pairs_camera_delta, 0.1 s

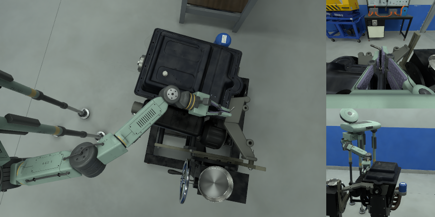R 251 16 878, 93 26 27, -23 96 -16, 4. Camera 1885, 0 -17 -99

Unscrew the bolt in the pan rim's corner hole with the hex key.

position x=+0 y=+1 z=-1 rotation rx=+0.0 ry=-1.5 rz=-8.9 grip=-4
